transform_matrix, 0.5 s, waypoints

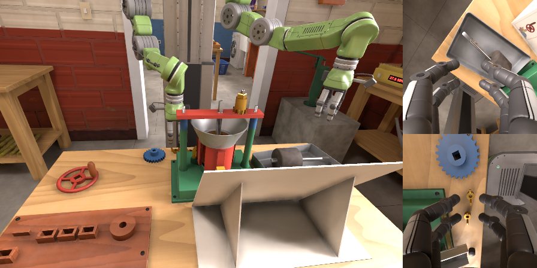R 367 -81 74, 0 0 -100, -100 -1 0, 30, tips 19 -23 147, 18 23 147, -18 23 146, -18 -23 147. L 473 431 220, 0 0 -100, 65 -76 0, 33, tips 19 25 147, 18 -25 147, -18 -24 147, -18 25 146. Base. Camera 1051 -90 490, -85 14 -50, 13 99 5
right matrix: 0.009 -1.000 -0.005 0.367 -1.000 -0.009 0.002 -0.081 -0.002 0.005 -1.000 0.074; gripper: 0.030; thumb: 0.019 -0.023 0.147; index: 0.018 0.023 0.147; middle: -0.018 0.023 0.146; ring: -0.018 -0.023 0.147
left matrix: 0.761 0.649 0.001 0.473 0.649 -0.761 0.002 0.431 0.002 -0.001 -1.000 0.220; gripper: 0.033; thumb: 0.019 0.025 0.147; index: 0.018 -0.025 0.147; middle: -0.018 -0.024 0.147; ring: -0.018 0.025 0.146
base: 0.000 0.000 0.000

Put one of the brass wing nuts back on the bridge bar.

right matrix: 0.064 -0.998 0.002 0.365 -0.998 -0.064 -0.003 -0.081 0.003 -0.002 -1.000 0.023; middle: -0.018 0.023 0.147
left matrix: 0.761 0.649 0.001 0.473 0.649 -0.761 0.001 0.431 0.002 0.000 -1.000 0.220; gripper: 0.034; middle: -0.018 -0.025 0.146; ring: -0.018 0.024 0.147
